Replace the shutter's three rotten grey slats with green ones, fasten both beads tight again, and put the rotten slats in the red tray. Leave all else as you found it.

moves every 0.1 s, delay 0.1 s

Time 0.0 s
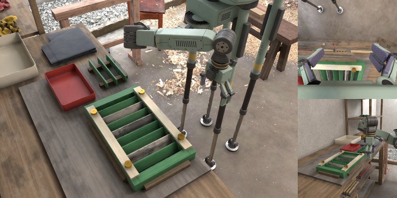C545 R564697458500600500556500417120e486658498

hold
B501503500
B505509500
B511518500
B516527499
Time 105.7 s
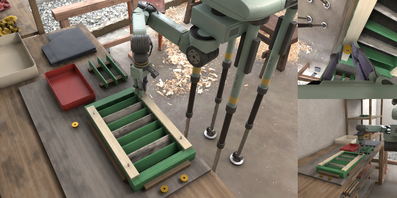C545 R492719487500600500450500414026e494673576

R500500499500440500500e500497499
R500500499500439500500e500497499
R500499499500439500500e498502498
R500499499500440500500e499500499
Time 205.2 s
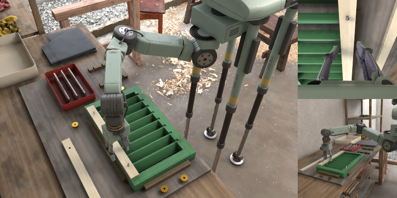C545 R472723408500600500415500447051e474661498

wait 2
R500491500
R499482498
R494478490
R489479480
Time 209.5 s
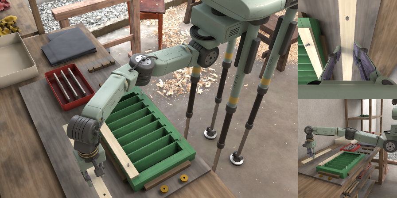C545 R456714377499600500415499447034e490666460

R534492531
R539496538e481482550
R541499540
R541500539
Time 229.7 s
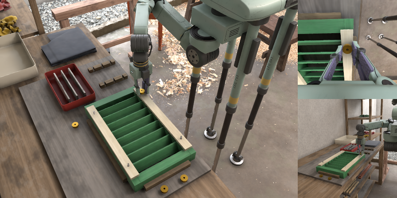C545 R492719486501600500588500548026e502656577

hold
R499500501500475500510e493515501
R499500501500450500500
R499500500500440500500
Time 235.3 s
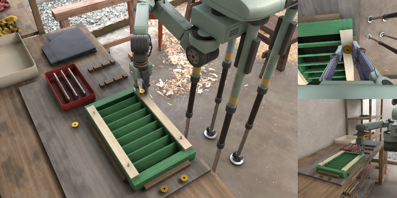C545 R492719486500600500589500546026e502654576

R500500501500450500500
R500500500500440500500e484533499
R500500499500441500500
R500500500500439500500
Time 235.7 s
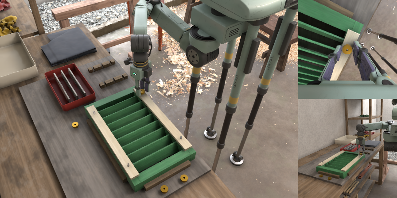C545 R492719487500600500550500587036e498663577

R500500501501441500500e491519497
R500500500501442500500e495507497
R500500499500440500500e499500499
R500500500500440500500e500500500
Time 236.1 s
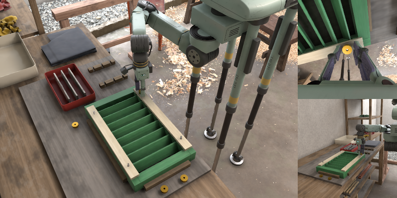C545 R491719487500600500474500597036e494672575

R500500501500441500500e502496501
R500500500500441500500e500500500
R500500500500441500500e501498500
R500500500500440499500e499503500
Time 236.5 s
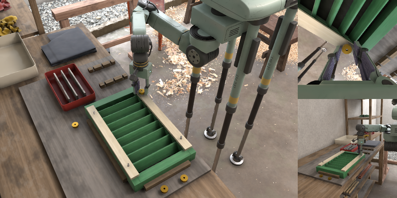C545 R491719487500600501405500531036e494671576

R500500500500440499500e500500500
R500500500500441500500e500500500
R500500500500441500500e500500500
R500500500500439500500e500501501
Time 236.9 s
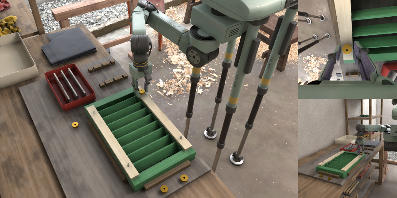C545 R491719487500600500416500446036e494671576

R500500500500441500500e500501501
R500500500500441500500e501498501
R500500500500440500500e500501500
R500500500500440500500e501498500
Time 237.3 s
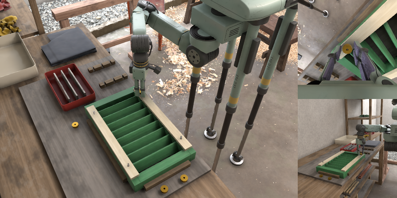C545 R491719486500600500489500401036e494672576

R500500500500440500500e498505498
R500500500500440500500e500501500
R500500500500444499465e498504498
R500500500500462500500
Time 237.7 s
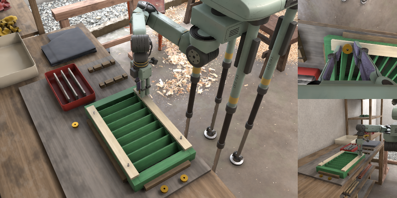C545 R491719486500600500571500430036e494672576

hold
R500501500500517500500
R500500500501546500500
R500500500500558500500e512470503
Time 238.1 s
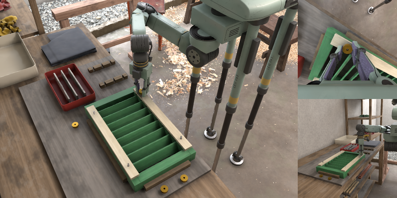C545 R491719486500600500585500447027e494673576

R500500500500561500500
R500500500500560500500
R500500500500561500500
R500500500500561501500e507484498
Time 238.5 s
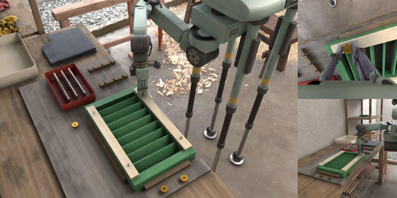C545 R491719487500600500514500401026e499661577

R500500500500560501500e501497499
R500500499500561500500e499499499
R500500499500562500500e498502499
R499500499500560500500e499501499
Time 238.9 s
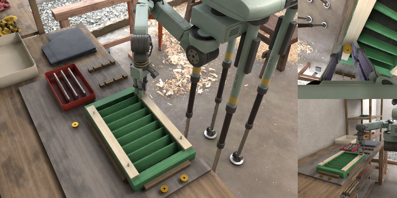C545 R492719487500600500431500428026e501657576

R499500499500560500500e500499500
R499500500500560500500e499502500
R499500500500560501500e500500500
R499500500500561501500e501498500
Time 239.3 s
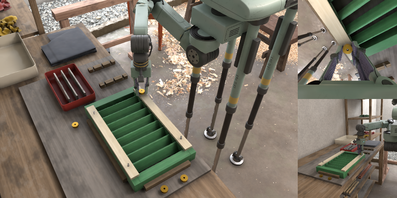C545 R492719487501600501400500509026e500657576

R499500500500561501500e501499501
R499500500500561501500e501498500
R499500500500561500500e500501500
R499500500501560500500e499500499
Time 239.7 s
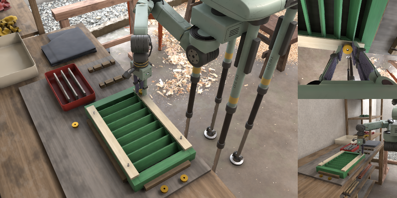C545 R492719486501600500437500578026e501657576

R499500500501562500500e500498499
R499500500501561501500e499501501
R499500501501559501500e501498500
R499500501501560500500e501498500
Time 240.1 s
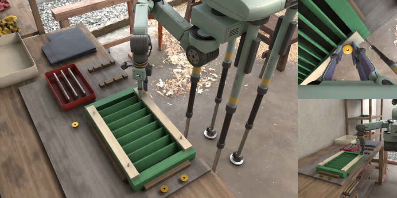C545 R492719486501600500532500595026e501657576

R499500501500557500500
R500500500500537500500
Re501495499
R500500500501502500500
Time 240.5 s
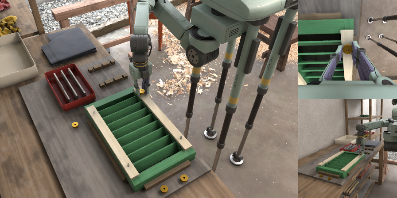C545 R492719486501600499588500548026e503653576

hold
hold
R500500500500475500510
R500500500500450500500
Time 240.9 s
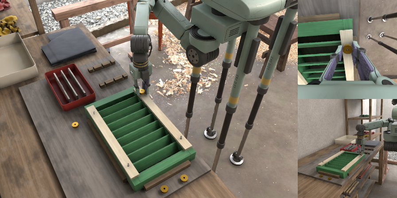C545 R492719486500600500589500546026e502653576

R500500500500441500500e486531501
R500500500500442500500
R500500500500442500500
R500500500500439500500
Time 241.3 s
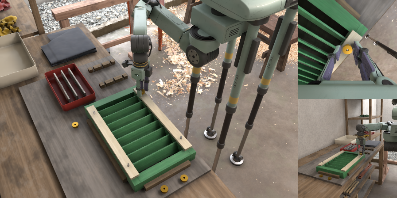C545 R491719486500600500530500595036e497665577

R500500500500441500500e495512499
R500500500501441500500
R500500501501440500500e499500500
R500501500500440500500e501498500
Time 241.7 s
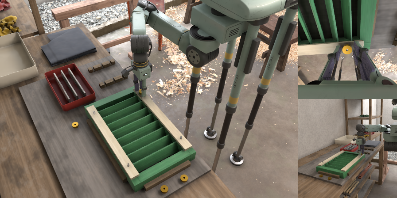C545 R491719487500600500454500589036e494672575

R500500500500440500500e501497500
R500500500500439500500e501497500
R500500500500440499500e500500500
R500500500500441499500e500501501
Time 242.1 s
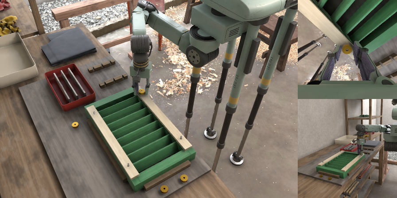C545 R491719486500600501400500508036e494671575

R500500500500439500500e499504500
R500500500500441500500e501498501
R500500500500441500500e499503500
R500500500500440500500e500501501
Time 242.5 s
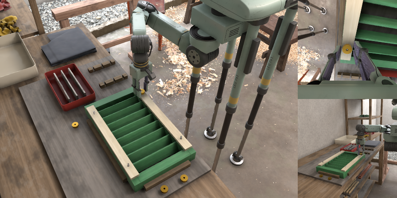C545 R492719487500600501423500436036e494672576

R500500500500440500500e500501500
R500500500500440500500e502497502
R500500500500440499500e501497500
R500500500500441500500e500500499
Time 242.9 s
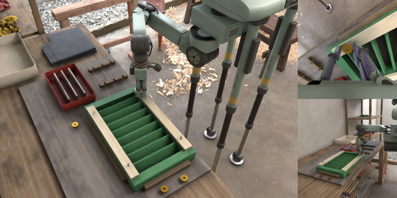C545 R491719486500600500512500401036e494672576

R500500500500439500500
R500500500500444500464e493519497
R500500500500461500500
R500500500
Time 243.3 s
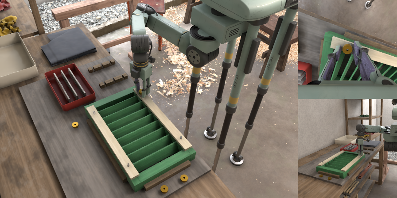C545 R492719487500600500578500437036e493676575

R500500500500517500500
R499500500500545500500
R500500500501559500500
R500500500501562500500
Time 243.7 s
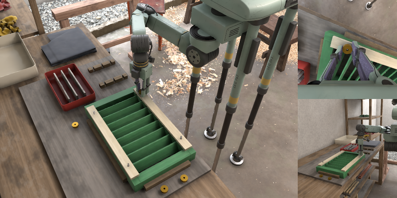C545 R492719486500600500580500440026e494674576

R500500500500562500500e513468502
R500500500500561500500
R500500500501562500500
R500500500501561500500e507483499
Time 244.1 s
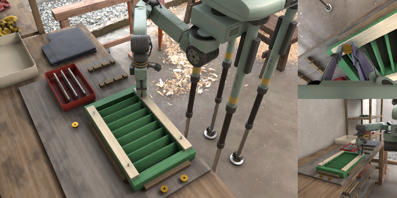C545 R492719487500600500491500400026e499662577

R500500500501561500500e504490499
R500500500501559500500e500496499
R500500500501561500500e497502499
R500500500500560500500e501498500
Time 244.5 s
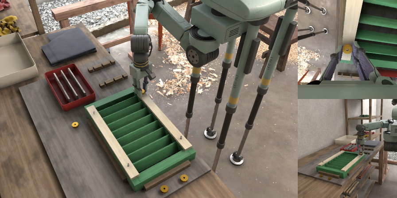C545 R492719487500600500423500436026e501656576

R499500500500561500500e500499499
R499500500500561500500e498503498
R499500500500561500500e500500499
R499500500501562500500e499500499
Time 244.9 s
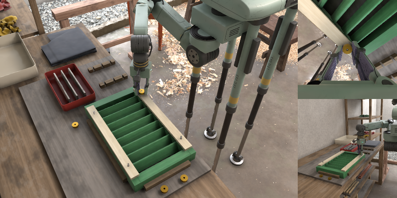C545 R492719487500600500402500519026e501657576

R499500500501562500500e498502499
R499500500500560500500e500500499
R499500500500559501500e500500500
R499500500501560501500e500498500
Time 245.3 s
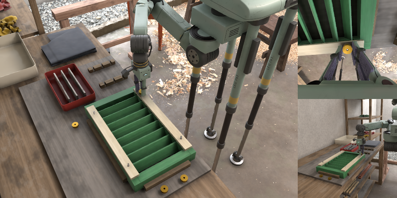C545 R492719487501600500466500594026e501657576

R499500500501561500500e500498499
R499500500501560500500e499500499
R499500500500553500500e500500499
R500500500500542501500
